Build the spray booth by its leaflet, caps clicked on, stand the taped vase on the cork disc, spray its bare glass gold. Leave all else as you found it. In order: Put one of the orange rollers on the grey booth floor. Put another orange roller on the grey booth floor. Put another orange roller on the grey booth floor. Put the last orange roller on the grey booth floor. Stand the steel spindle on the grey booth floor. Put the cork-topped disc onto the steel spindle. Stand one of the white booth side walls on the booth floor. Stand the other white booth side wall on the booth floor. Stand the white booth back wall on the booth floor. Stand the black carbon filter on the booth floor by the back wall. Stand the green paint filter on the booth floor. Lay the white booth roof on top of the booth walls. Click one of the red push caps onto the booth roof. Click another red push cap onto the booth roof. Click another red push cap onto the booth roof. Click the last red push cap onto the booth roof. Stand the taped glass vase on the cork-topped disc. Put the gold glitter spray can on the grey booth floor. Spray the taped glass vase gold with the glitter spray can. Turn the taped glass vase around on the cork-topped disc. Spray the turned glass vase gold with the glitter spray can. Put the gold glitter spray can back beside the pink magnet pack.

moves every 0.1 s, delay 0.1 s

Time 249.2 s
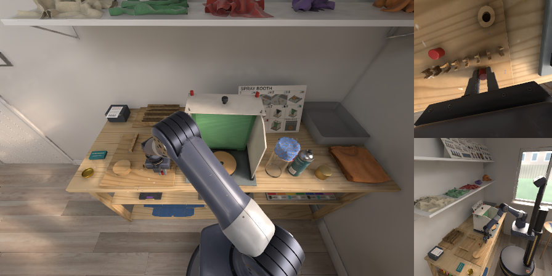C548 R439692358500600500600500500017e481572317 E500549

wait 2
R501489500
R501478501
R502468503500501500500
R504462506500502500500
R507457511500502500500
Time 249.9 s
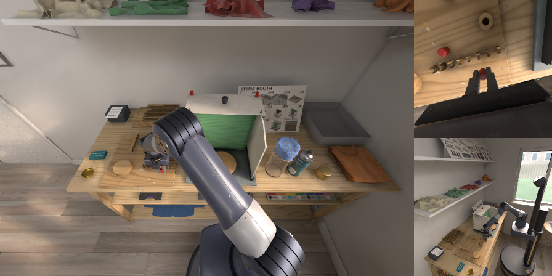C548 R440684359500600500600500500017e483567315 E500549

R511454514500503500500
R514452516500504500500
R516453517500504500500
R518455517500504500500
R520454517501505501500
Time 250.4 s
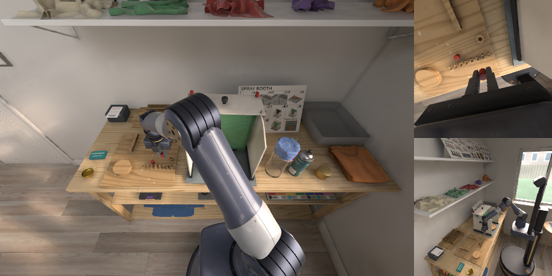C548 R445659366499600500600501494017e493555313 E500549

R521454516501505501500
R522455514500504500500
R523456514500504500500
R523456514501504500500
R523456514501504500500
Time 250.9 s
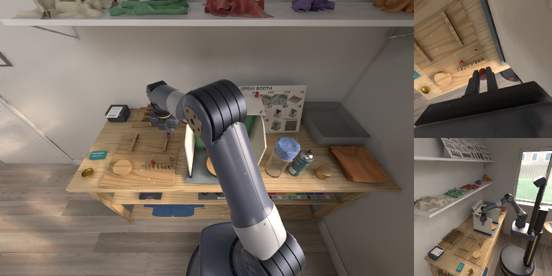C548 R457634375498600501599502485017e504547310 E500549

R523456514501503500500
R523459515501503501500
R523464515501503500500
R524471514500503499500
R524478513498503499500
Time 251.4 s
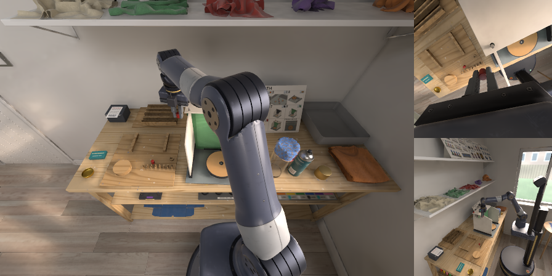C548 R470610385498600504598503478017e513543309 E500549

R521486510497503499500
R516492507498503499500
R509497503499501499500
hold
hold
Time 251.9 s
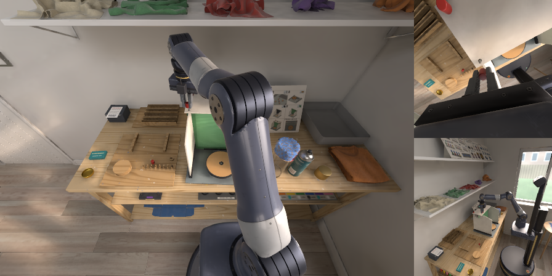C549 R479605389500600500597500474017e514544312 E500549

hold
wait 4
R502501506
R502504513
R502507511
R502509505
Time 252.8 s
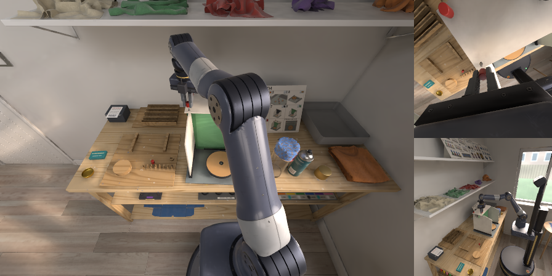C548 R479606392500600500597500475017e514547315 E500549

R502509501
R501510500
R501509499
R501509500
R501507500
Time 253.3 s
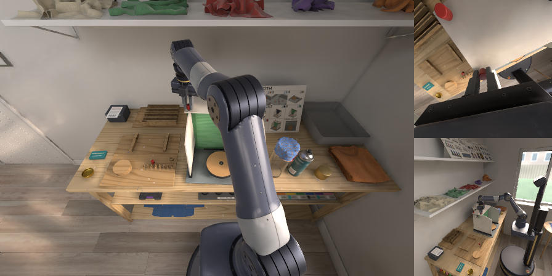C548 R479611393500600499597500475017e513548317 E500549

R501506499
hold
R502505500
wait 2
R501506501
hold
R501507501
hold
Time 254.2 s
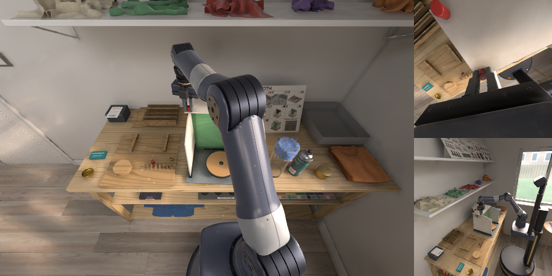C548 R479613394500600500597500475017e513548317 E500549

hold
R501504501
R501501501
R501498501
R501496501
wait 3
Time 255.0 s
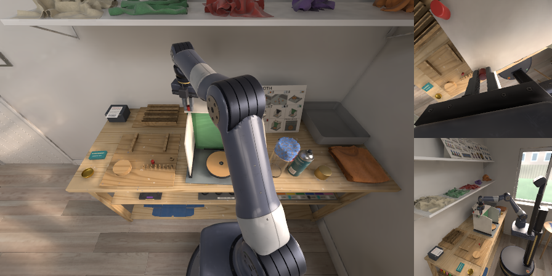C549 R479612394500600500597500475017e513548317 E500549

R501497499501500500517
hold
hold
hold
hold
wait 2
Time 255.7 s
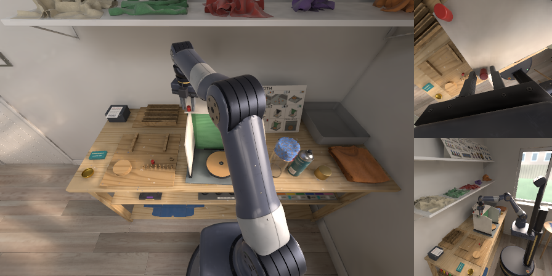C549 R479612394500600500597500475034e513548316 E500549

R501489499
R499480499
R490482499499499500500
R480488499498497500503
R475498499498496500500
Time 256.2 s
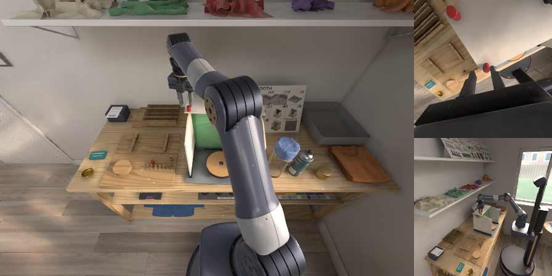C548 R475605394500600499597500476034e512549317 E500549

R474507498499496499500
R472516497499496499500
R469522495499496500500
R467530494499496500500
R467535492499496500500
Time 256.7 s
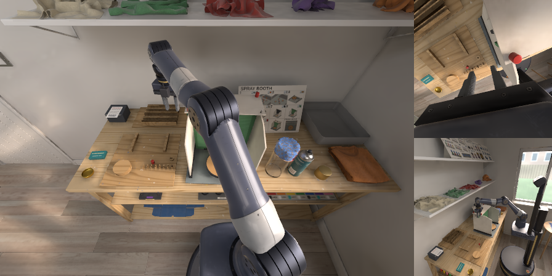C549 R457615392502600496599498484037e500560322 E500549

R469539491500496500500
R472540490501496501500
R474542489501496501500
R475543490501497501500
R476543490501497501500
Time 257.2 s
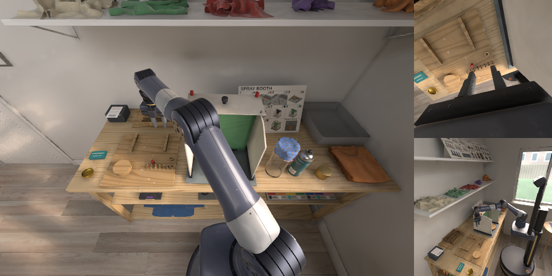C549 R442636388502600497600498491037e493566323 E500549

R477544488501497501500
R479544487501497501500
R480545486501497501500
R482544486501498501500
R482544485501498501500
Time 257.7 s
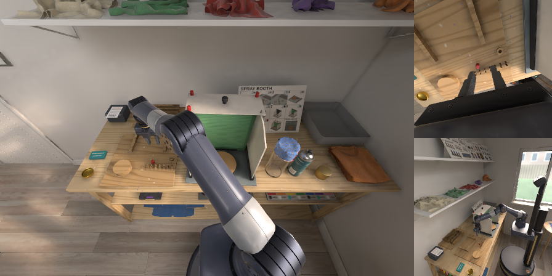C549 R429661381501600498600499496037e484576323 E500549

R486538486501498501500
R489533487501498501500
R493523490501498501500
R496516492
R498507496
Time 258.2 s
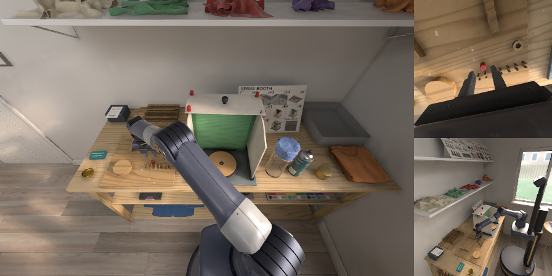C548 R422680375500600500600500500037e477585322 E500549

hold
hold
R501499499
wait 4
R502506499
R502514498
R502519498
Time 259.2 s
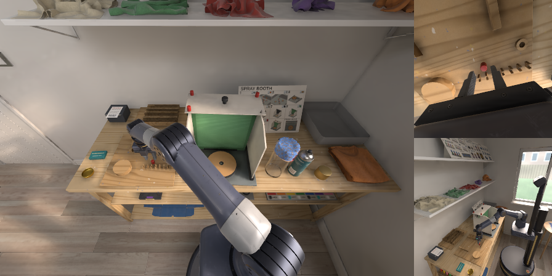C548 R422683375500600500600500500037e477586322 E500549

R501519498
R501516499
R501511499
R501506499
hold
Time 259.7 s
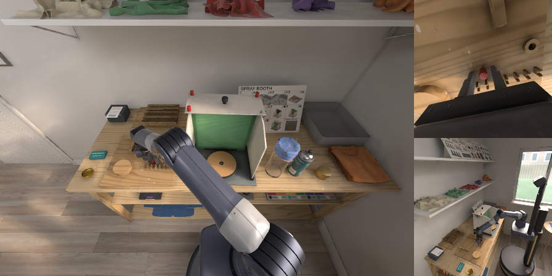C549 R423692374500600499600500500037e475592323 E500549

hold
R501499499501500500463
hold
R501499499500500500500
hold
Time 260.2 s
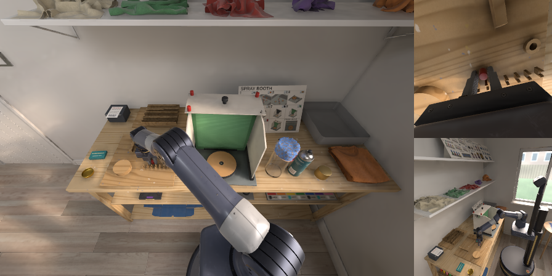C548 R422692374500600500600500500018e475592323 E500549

hold
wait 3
R501490499
R501480500
R503472502500501500500
R507469505500502500500
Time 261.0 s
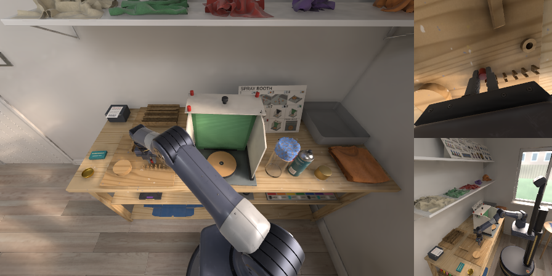C548 R423687374500600500600500500017e477587322 E500549

R512461508500503500500
R517454510500504500500
R520452510500505500500
R522451509500505500500
R524452507500505500500
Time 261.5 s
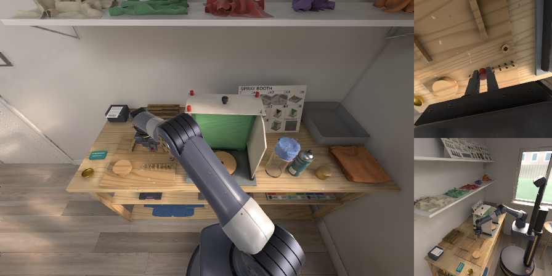C549 R431664380499600500600501492017e485572321 E500549

R525452507500506500500
R526453505500506500500
R528453504500505500500
R530455502500505500500
R532455501500506499500
